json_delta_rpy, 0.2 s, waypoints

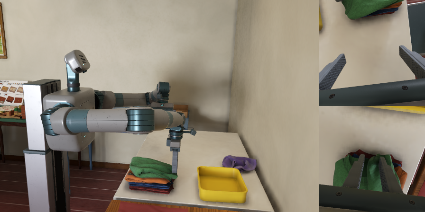R 597 -63 865, 0 0 -100, 0 -100 0, 33. L 497 177 981, 0 -34 -94, -100 0 0, 127. Base. Camera 657 -1308 1472, -11 97 -22, 99 12 2

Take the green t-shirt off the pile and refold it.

{"right": {"position": {"x": -0.7, "y": -0.2, "z": -0.4}, "grip": 0.20}, "left": {"position": {"x": 0.1, "y": 0.1, "z": 0.0}}, "base": {"forward": 0.1, "left": -0.1, "turn_left": 0.0}}
